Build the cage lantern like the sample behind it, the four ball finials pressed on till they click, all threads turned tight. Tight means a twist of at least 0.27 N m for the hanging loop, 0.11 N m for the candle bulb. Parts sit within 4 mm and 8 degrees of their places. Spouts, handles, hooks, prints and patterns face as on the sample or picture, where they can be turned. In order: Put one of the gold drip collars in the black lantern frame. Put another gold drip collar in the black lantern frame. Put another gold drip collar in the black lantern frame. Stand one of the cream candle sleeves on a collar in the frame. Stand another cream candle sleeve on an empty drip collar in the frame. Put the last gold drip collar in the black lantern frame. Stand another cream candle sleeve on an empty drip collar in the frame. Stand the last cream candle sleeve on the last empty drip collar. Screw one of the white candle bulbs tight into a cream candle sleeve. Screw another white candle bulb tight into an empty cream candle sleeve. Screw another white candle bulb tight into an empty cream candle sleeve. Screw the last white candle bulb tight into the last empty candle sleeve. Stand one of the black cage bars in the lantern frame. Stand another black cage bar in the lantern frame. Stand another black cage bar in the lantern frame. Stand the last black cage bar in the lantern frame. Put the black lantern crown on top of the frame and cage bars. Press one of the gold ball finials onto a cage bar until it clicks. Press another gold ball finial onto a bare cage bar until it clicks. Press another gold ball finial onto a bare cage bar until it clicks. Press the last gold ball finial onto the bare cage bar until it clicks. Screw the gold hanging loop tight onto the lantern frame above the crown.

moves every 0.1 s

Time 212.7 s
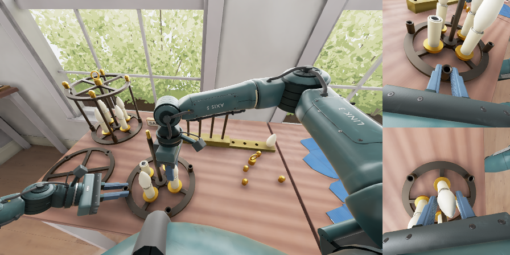C541 R487605309498599486486486402041e562540319 L446627304580550533538499408020e369558232

R500500500500521500486
R500500500500542500500
R500500500500551500500
R499500500500551500500
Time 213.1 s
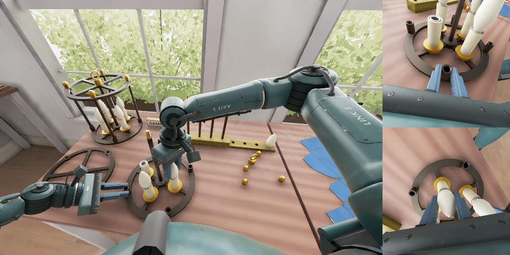C541 R487605309491599489441486420033e565539319 L446627304580550533538500408020e369558232

R499500500500551500500e506492499
R500500500500551500500
R500500500500551500500
R500500500500552500500
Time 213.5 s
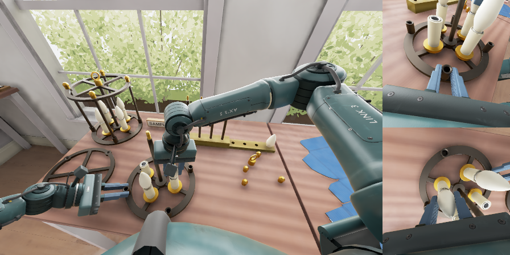C541 R487606310486599500401486492033e567537319 L446628304580550533538500408020e369558232

R500500500499551500500
R500501500499551500500e494494500
R500501500500552500500
R500501500500551500500
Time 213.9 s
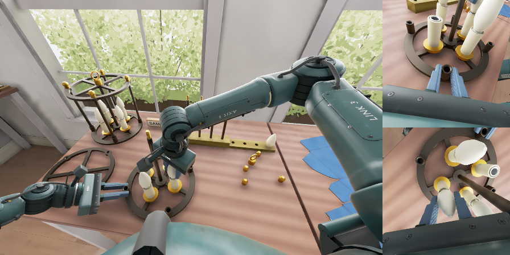C541 R487605310489599510422485561033e565534319 L446627304580550533538499408020e369558232

R500501500500552500500
R500501500500548500500
R500501500500530500500
hold
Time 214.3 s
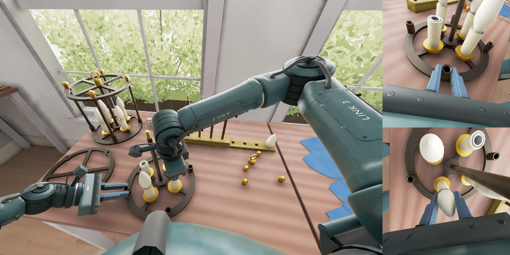C541 R487605310495599514466485593033e560534319 L446627304580550533538499408020e369558232

R499500500500502500500
hold
hold
R499500500500479500510
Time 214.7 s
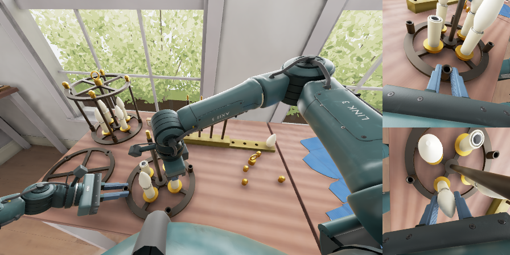C541 R487605310495599514464485592033e560534319 L446627304580550533538500408020e369558232

R499500500500458501507e512500499
R499500500500449500500
R500500500500449500500
R499500499499449500500
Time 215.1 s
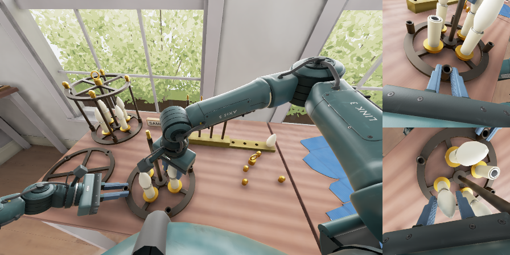C541 R487605310487599507411485544040e565535319 L446627304580550533538500408020e369558232

R500500499500449500500
R500500499500448500500e505503500
R500500500500449500500
R499500500500449500500
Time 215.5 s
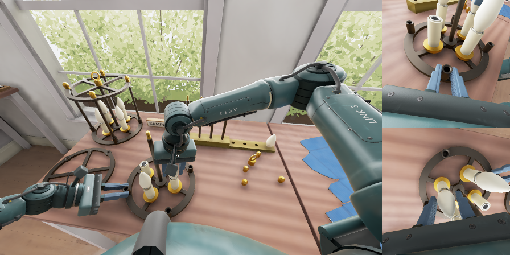C541 R487606310486599497405486471040e567537319 L446628304580550533538500408020e369558232

R500501499500449500500
R500500499500448500500
R501500500500448500500
R501500500500448500500e490502501
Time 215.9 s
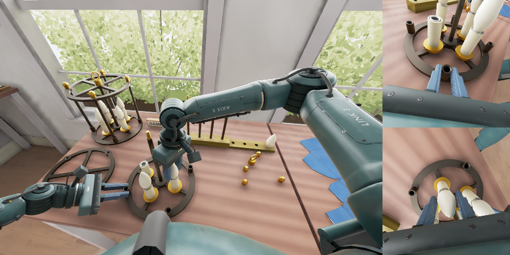C541 R487606309493599488452486414040e565540319 L446628304580550533538499408020e369558232

R500500500500452500500
R500499500501470500500
R500500500500489500500
R500500500500498500500
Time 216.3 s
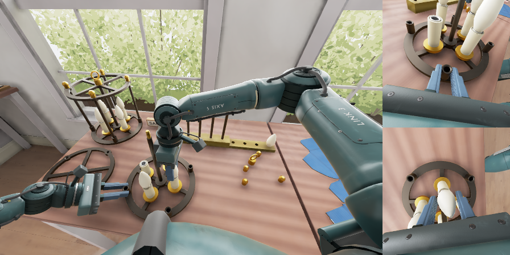C541 R487605309498599486486486402040e562540319 L446627304580550533538499408020e369558232

hold
R500500500500504500487
R500500500500521500500
R500501500500540500500
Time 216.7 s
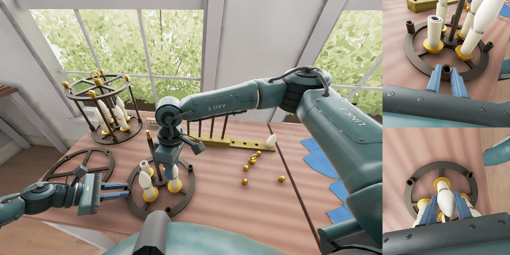C541 R487605309496599487474486405034e563540319 L446627304580550533538499408020e369558232

R499501500500550500500e511494499
R499501500500551500500
R499501500500551500493
R499501500500551500504
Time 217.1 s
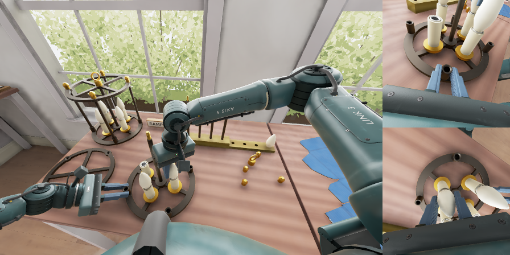C541 R487606310487599495411486456033e566539319 L446628304580550533538499408020e369558232

R500501500500551500500e503494499
R500501500500551500500
R499501500499551500500
R500501500499552500500
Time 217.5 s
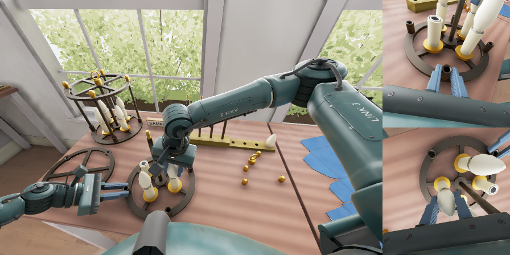C541 R487605310486599505405486528033e566535319 L446627304580550533538499408020e369558232

R500501500500551500500e490493500
R500501500500551500500
R500501500500551500500
R500501500500548500500
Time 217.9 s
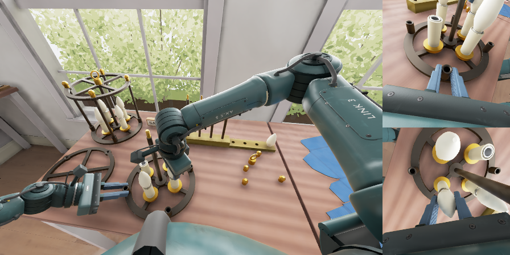C541 R487605310492599513443485580033e562533319 L446627304580550533538499408020e369557232

R499501500500531500500
hold
hold
hold
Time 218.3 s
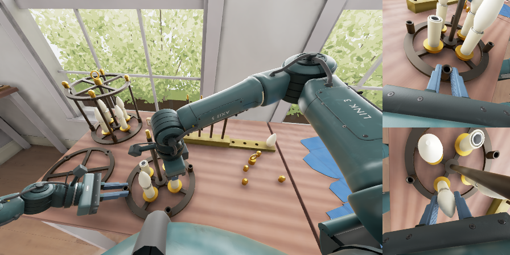C541 R487605310495599514467485593033e560533319 L446627304580550533538499408020e369558232

R499501500500479501510
R498501500500458501507
R499500500500449500500
R500499500500449500500e510500499
